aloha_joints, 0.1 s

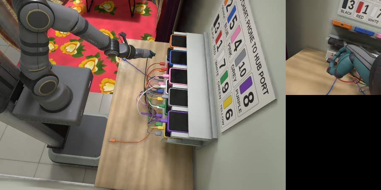R joints -53 16 -15 131 33 -28 22, 459 269 131, 31 49 -81, 95 -20 24, 3, tips 15 27 90, 15 48 91, 6 37 53. Torso joints 527. Base. Camera 459 -325 832, -1 46 -89, 99 10 4
[-0.921, 0.282, -0.269, 2.281, 0.576, -0.481, 0.379, 0.03, 0.015, 0.027, 0.090, 0.015, 0.048, 0.091, 0.006, 0.037, 0.053, 0.527, 0.000, 0.000, 0.000]

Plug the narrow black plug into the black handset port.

[-1.128, 0.363, -0.381, 2.162, 1.150, -0.510, 0.082, 0.00, 0.015, 0.035, 0.087, 0.016, 0.042, 0.088, 0.006, 0.037, 0.053, 0.528, 0.000, 0.000, 0.000]
